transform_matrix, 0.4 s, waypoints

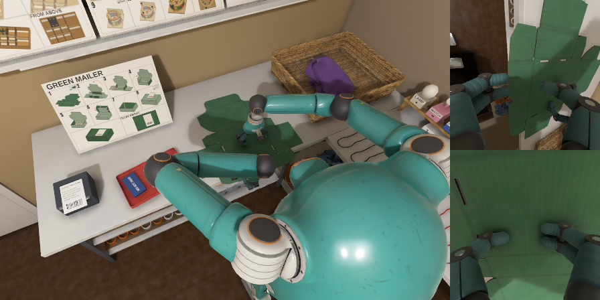R 502 -55 2, 0 1 -100, 8 100 1, 46, tips 0 -33 129, 12 31 130, -12 31 130. L 360 66 57, 47 -3 -88, 88 -3 47, 45, tips 0 32 129, 12 -31 130, -12 -31 130. Base. Camera -49 363 936, 50 -26 -83, -44 -90 2
right matrix: -0.997 0.078 -0.001 0.502 0.078 0.997 0.006 -0.055 0.001 0.006 -1.000 0.002; gripper: 0.046; thumb: 0.000 -0.033 0.129; index: 0.012 0.031 0.130; middle: -0.012 0.031 0.130
left matrix: 0.036 0.884 0.466 0.360 0.999 -0.027 -0.027 0.066 -0.011 0.466 -0.885 0.057; gripper: 0.045; thumb: 0.000 0.032 0.129; index: 0.012 -0.031 0.130; middle: -0.012 -0.031 0.130
base: 0.000 0.000 0.000

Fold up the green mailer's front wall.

right matrix: -0.997 0.078 -0.005 0.502 0.078 0.997 0.006 -0.056 0.006 0.005 -1.000 -0.010; thumb: 0.000 -0.030 0.131; index: 0.012 0.033 0.133; middle: -0.012 0.033 0.133
left matrix: 0.054 0.881 0.471 0.359 0.998 -0.052 -0.018 0.064 0.009 0.471 -0.882 0.056; gripper: 0.046
